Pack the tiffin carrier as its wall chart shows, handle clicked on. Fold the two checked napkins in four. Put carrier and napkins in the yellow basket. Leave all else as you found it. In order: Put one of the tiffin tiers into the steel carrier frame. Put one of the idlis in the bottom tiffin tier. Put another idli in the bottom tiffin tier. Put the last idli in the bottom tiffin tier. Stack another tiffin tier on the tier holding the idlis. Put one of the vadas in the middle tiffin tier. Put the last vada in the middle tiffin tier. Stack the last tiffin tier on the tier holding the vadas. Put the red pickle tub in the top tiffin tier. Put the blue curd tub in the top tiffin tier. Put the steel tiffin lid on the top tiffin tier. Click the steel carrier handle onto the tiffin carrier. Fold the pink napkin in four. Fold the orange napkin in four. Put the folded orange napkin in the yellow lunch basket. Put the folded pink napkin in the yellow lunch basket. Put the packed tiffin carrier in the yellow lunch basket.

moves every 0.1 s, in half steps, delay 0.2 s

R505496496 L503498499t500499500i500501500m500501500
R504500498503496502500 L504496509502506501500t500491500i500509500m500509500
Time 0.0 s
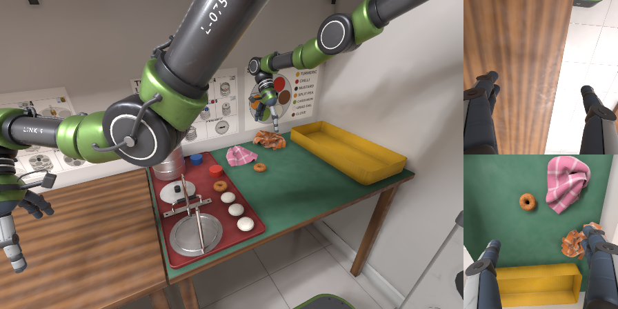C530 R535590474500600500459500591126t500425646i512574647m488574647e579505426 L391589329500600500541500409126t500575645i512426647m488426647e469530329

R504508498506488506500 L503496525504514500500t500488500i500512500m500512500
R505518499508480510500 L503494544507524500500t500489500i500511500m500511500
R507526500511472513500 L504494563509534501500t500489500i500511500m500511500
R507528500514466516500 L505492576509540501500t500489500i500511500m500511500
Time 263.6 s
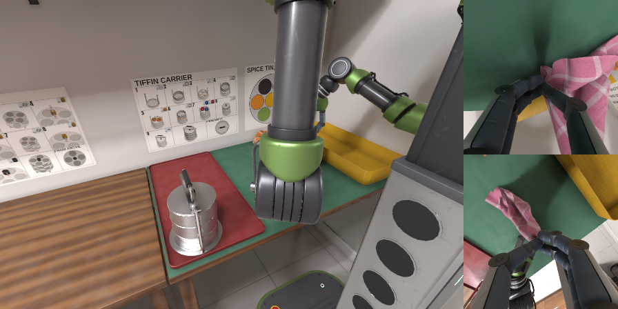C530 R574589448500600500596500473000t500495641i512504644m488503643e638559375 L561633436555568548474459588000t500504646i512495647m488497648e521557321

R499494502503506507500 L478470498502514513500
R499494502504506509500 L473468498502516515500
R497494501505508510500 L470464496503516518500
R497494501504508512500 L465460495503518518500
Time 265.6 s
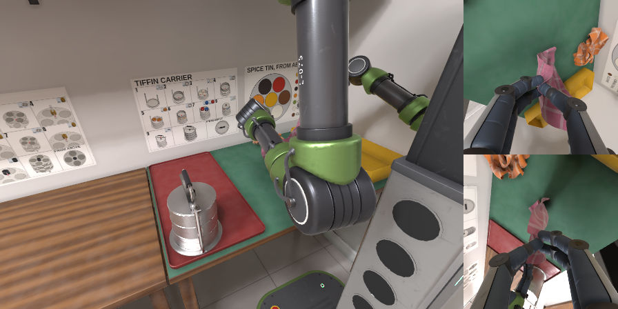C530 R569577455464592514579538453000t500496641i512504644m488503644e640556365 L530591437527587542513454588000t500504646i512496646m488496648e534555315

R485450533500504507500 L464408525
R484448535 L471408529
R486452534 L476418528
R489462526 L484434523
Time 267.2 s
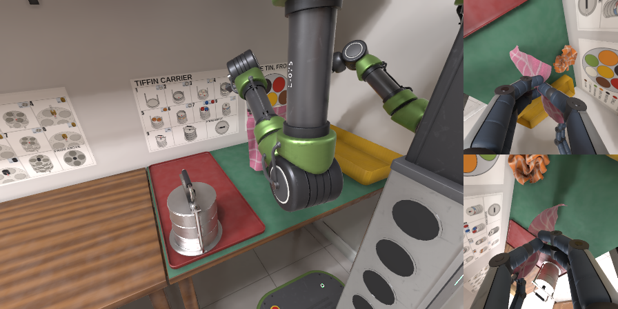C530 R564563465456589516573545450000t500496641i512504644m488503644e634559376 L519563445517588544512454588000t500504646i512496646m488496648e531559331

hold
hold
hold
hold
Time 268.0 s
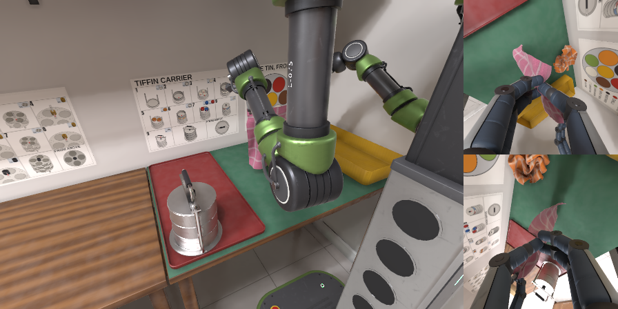C530 R564563465456589516573545450000t500496641i512504644m488503644e634559376 L519563445517588544512454588000t500504646i512496646m488496648e531559331

hold
hold
hold
hold
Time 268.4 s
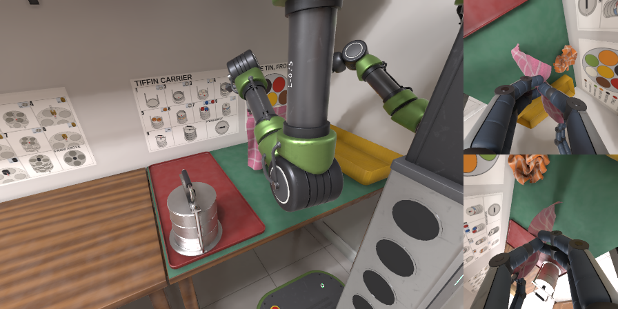C530 R564563465456589516573545450000t500496641i512504644m488503644e634559376 L519563445517588544512454588000t500504646i512496646m488496648e531559331

hold
hold
hold
hold
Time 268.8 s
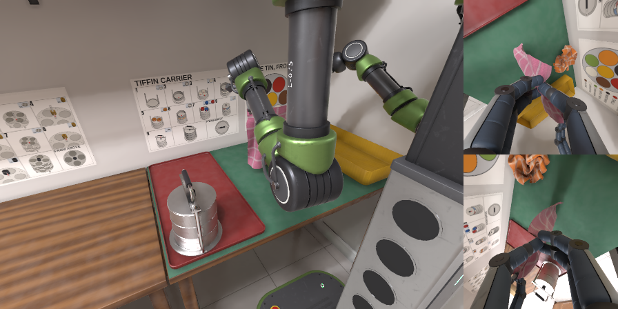C530 R564563465456589516573545450000t500496641i512504644m488503644e634559376 L519563445517588544512454588000t500504646i512496646m488496648e531559331

hold
hold
hold
hold
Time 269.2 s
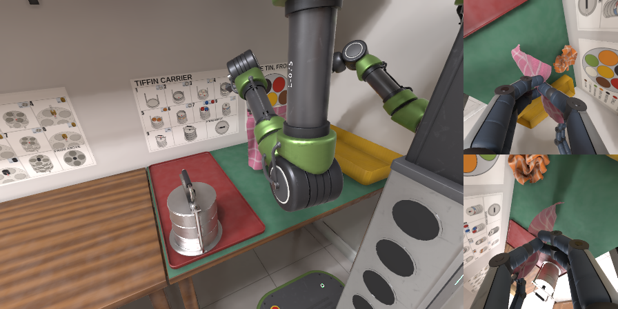C530 R564563465456589516573545450000t500496641i512504644m488503644e634559376 L519563445517588544512454588000t500504646i512496646m488496648e531559331

hold
hold
hold
hold
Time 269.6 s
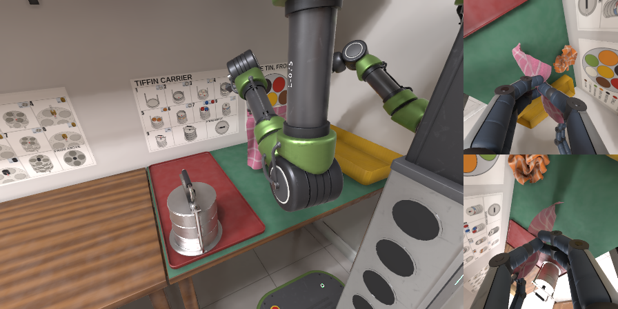C530 R564563465456589516573545450000t500496641i512504644m488503644e634559376 L519563445517588544512454588000t500504646i512496646m488496648e531559331

hold
hold
hold
hold
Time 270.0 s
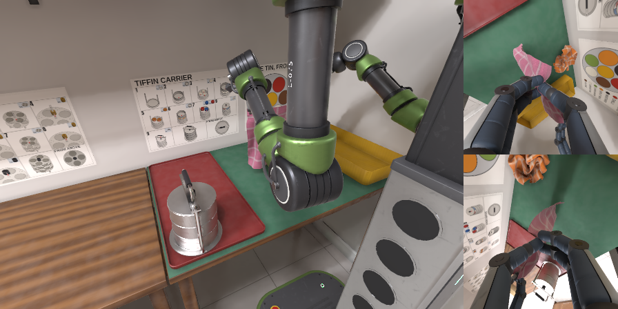C530 R564563465456589516573545450000t500496641i512504644m488503644e634559376 L519563445517588544512454588000t500504646i512496646m488496648e531559331

hold
hold
hold
hold
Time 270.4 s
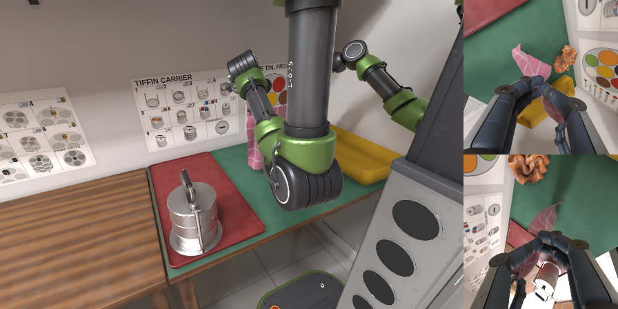C530 R564563465456589516573545450000t500496641i512504644m488503644e634559376 L519563445517588544512454588000t500504646i512496646m488496648e531559331

hold
R503500499 L498498496
R507500500 L494498494
R511500502 L493500493
R511498502 L491500495
hold
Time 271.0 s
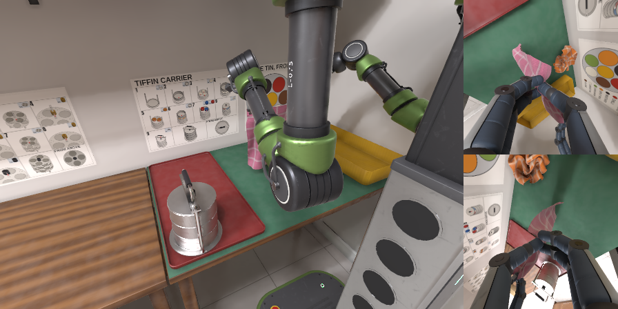C530 R565563465456589516573545450000t500496641i512504644m488503644e634559376 L519563445517588544512454588000t500504646i512496646m488496648e531559331

hold
hold
hold
hold
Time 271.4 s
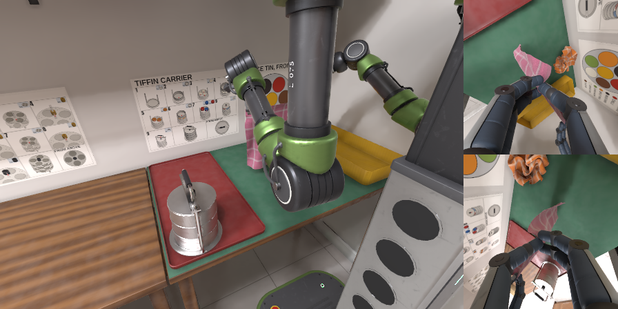C530 R566563465456588516573545449000t500496641i512504644m488503644e634559376 L518563444517588544512454588000t500504646i512496646m488496648e532559331

hold
hold
hold
hold
